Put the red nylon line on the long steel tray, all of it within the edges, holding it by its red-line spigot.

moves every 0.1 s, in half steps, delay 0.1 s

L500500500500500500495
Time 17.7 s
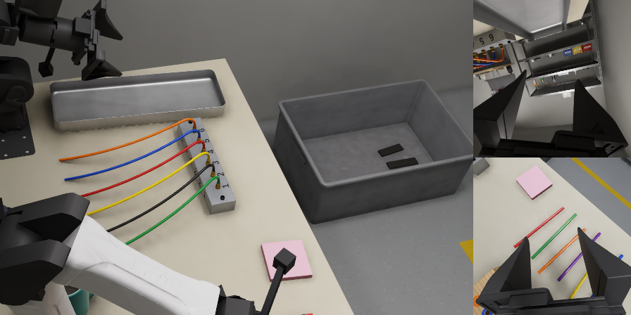C546 R547725386534574558592487463075 L476725523591535522494458591075

L513488495496494500500
L537470485488486502488
L563460468478474512500
L590448455466454519487
L609444450460434523500
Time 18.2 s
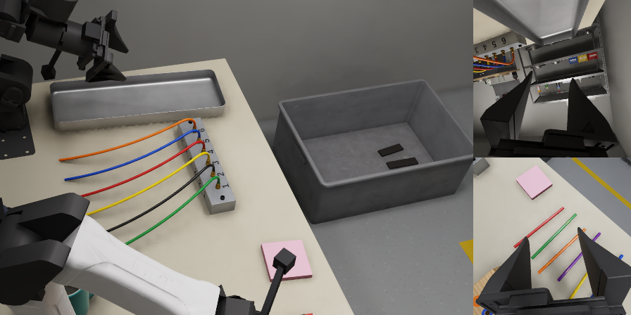C546 R547725386534574558592487463075 L480726517587546517501463593047

L624456447454420527486
L622478440449412533500
L607506434445410544491
L590530429440414551500
L576544425438416557500
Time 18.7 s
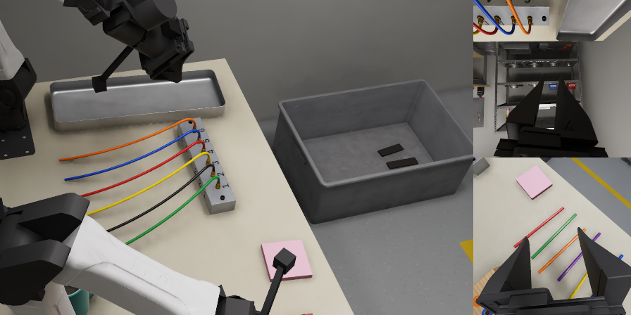C546 R547725386534574558592487463075 L507718504566569530472486595022

L565558421444428552500
L557574415450444547500
L539580425463460537500
L526576443477474525500
L516556461
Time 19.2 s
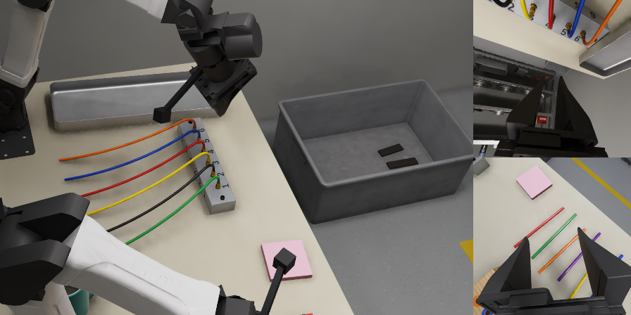C546 R547725386534574558592487463075 L524728491539588527443500582022

hold
hold
hold
L500504485
L482514482494496508500
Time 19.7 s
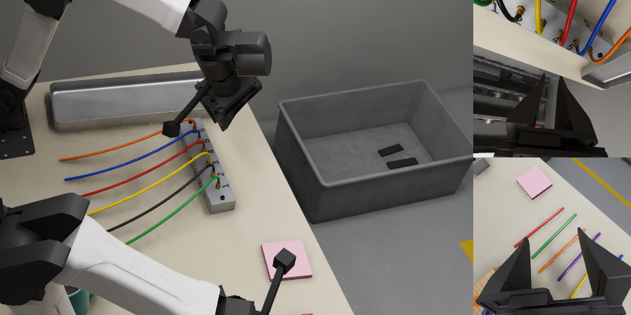C546 R547725386534574558592487463075 L525733489534590526439500579022

L464526477492496514500
L464534472490494513500
L469540470489494511500
L472542473487494510500
L478538474489492506500
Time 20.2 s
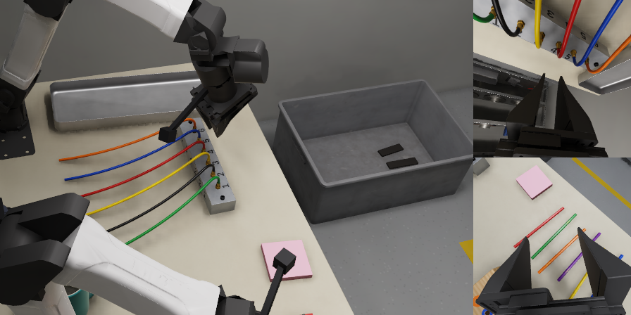C546 R547725386534574558592487463075 L522736486530592525438499578022

L484536476
L488536476491496501500
L492536477
L496534479492498499494
L499532480
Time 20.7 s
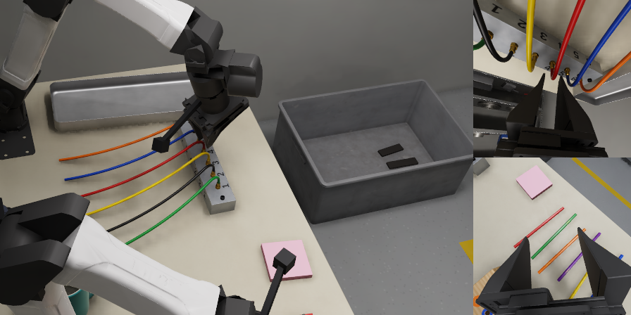C546 R547725386534574558592487463075 L518742485526594523436498577022

L499528480
L499526480493498497500
L499522480
L501516483
L502512484
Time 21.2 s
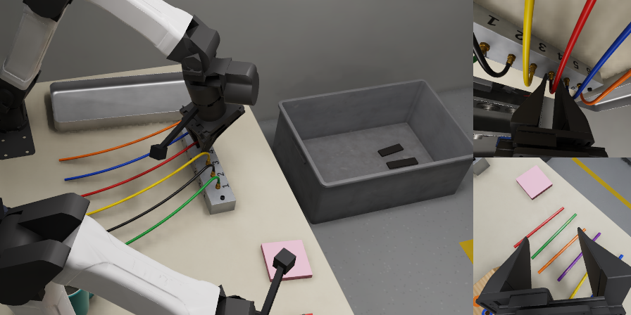C546 R547725386534574558592487463075 L518746484525594523435499576016

hold
hold
L499508487494500500484
hold
hold
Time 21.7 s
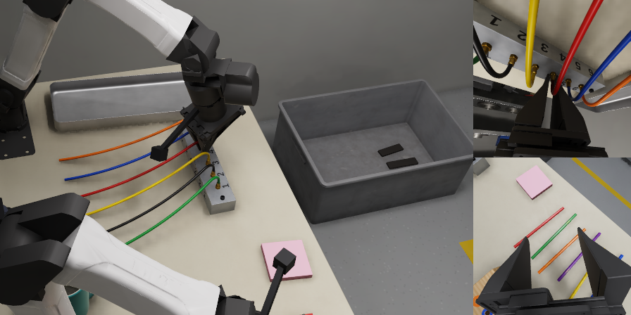C546 R547725386534574558592487463075 L518746484526594523435500576006

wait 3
L502478486494500498500
L503452486493500495500
L503436486494500493500
L503420486
L502392490
L501374498
L499370519490504494500
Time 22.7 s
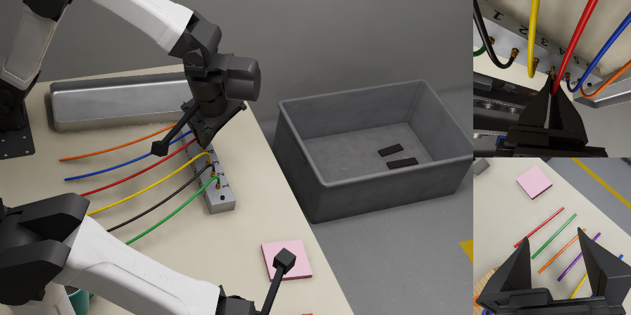C546 R547725386534574558592487463075 L518741484526594523435499576005

L488378545484508496500
L479412571476516496500
L472446594467524497500
L475476602459530494500
L477498597456538492500
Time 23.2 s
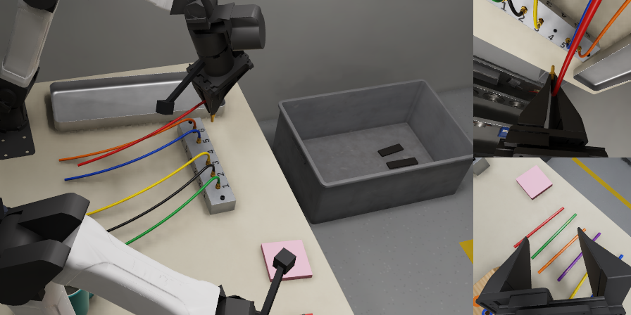C546 R547725386534574558592487463075 L520724493531594515435509576005

L492510588450542490500
L503510581447544487500
L506510574446544484500
L507524568447542487500
L505550561453538489500
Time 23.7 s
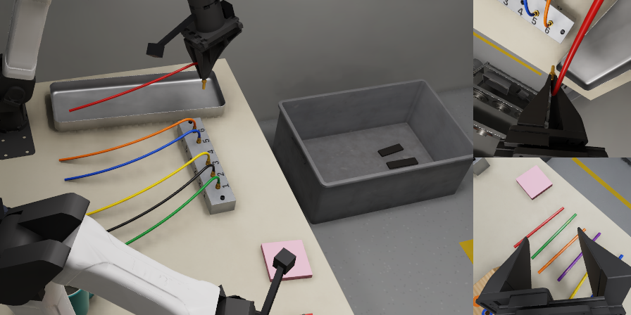C546 R547725386534574558592487463075 L516725515532594488445529578005

L497572555461532490500
L494580541471526492500
L496574526479520493500
L502558512486516492500
hold
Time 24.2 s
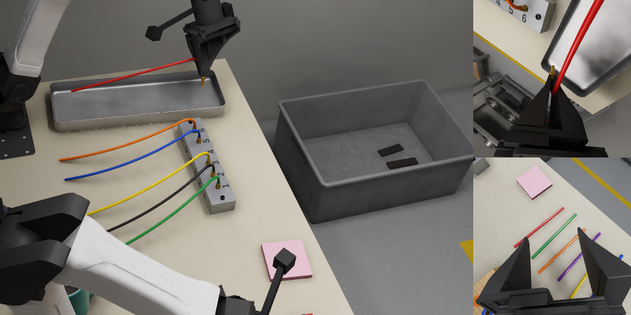C546 R547725386534574558592487463075 L516736527532588466455546577005

hold
hold
hold
hold
L503532497494500500500
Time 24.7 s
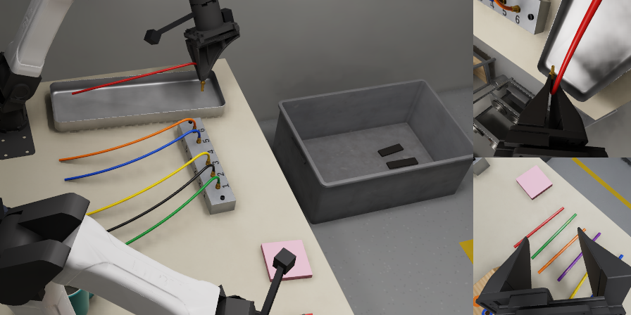C546 R547725386534574558592487463075 L517739528533587463460548578005

L503548497495494502500
L502564496
L502574496492492503500
L503572497493492501500
L507562499
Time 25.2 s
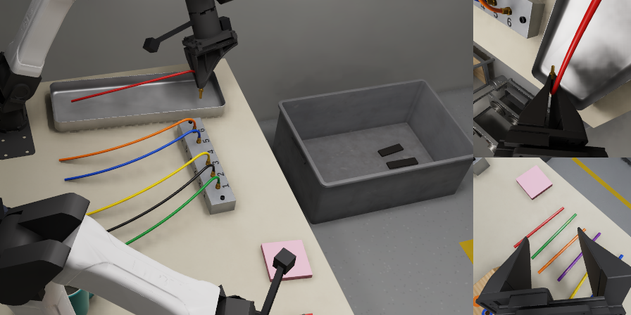C546 R547725386534574558592487463075 L516745527532587462458549577005

L507546499
hold
hold
hold
L506522500496496498511
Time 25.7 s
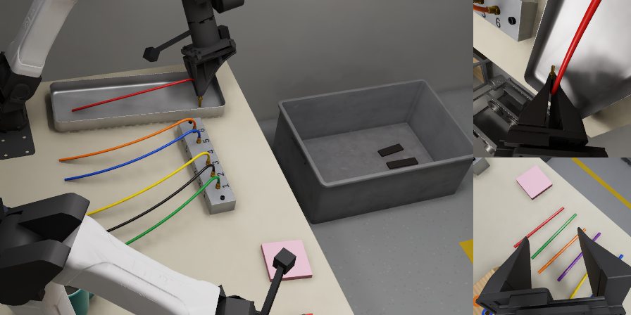C546 R547725386534574558592487463075 L516749527533586462457549576005

hold
hold
L501518498495496502500
L497510501
L491492511494500504500
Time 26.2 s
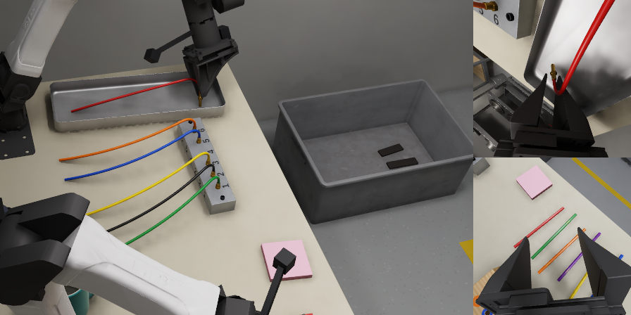C546 R547725386534574558592487463075 L517749528534586463458550576016

L485472522494502504503
L481456535
L482438543497504501508
L480418539499504497500
L471404527499506497516
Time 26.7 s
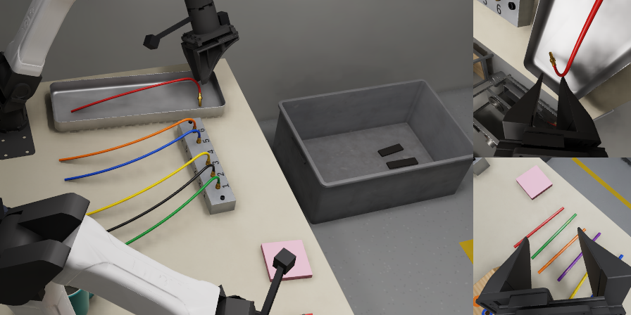C546 R547725386534574558592487463075 L516743534535586464457549576027

L462394513497506497500
L457386504497504497509
L455388499497504497500
L458398496
L468420493
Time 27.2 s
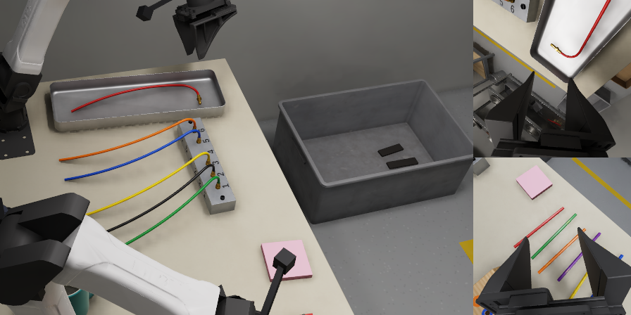C546 R547725386534574558592487463075 L511730538535587464458549576052

hold
hold
hold
hold
hold
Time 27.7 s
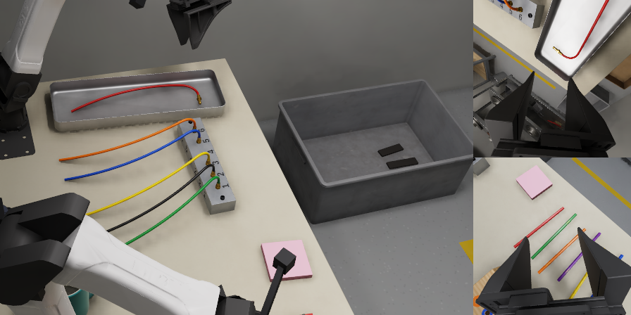C546 R547725386534574558592487463075 L508725537533587463457549576052

hold
hold
hold
hold
hold
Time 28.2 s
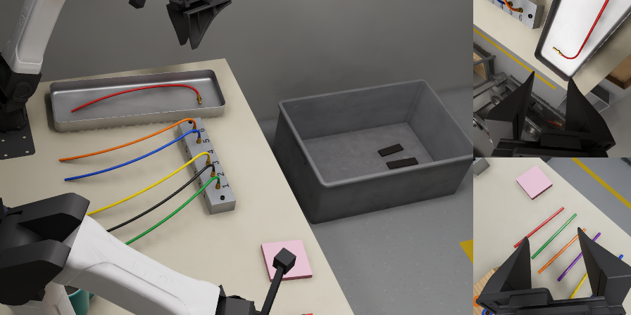C546 R547725386534574558592487463075 L508725537533587463457549576052

hold
hold
hold
hold
hold
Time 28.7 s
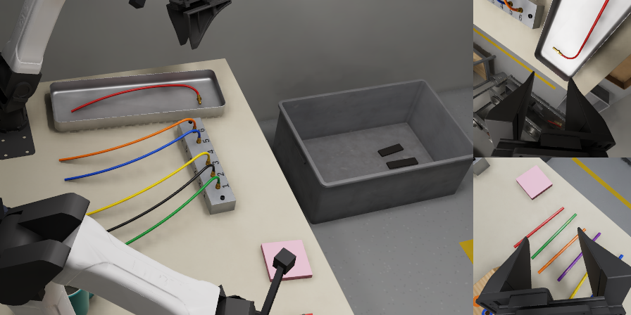C546 R547725386534574558592487463075 L508725537533587463457549576052

done
